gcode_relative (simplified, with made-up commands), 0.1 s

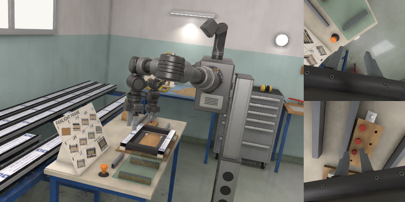R 470 -432 876, 0 0 -100, -88 -47 0, 25. L 393 442 1127, 0 0 -100, -65 76 0, 50. Base. Camera 64 1695 1593, 19 -95 -25, -97 -22 11

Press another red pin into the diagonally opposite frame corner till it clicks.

T1 G91 G1 X0.1 Y0.0 Z-1.4
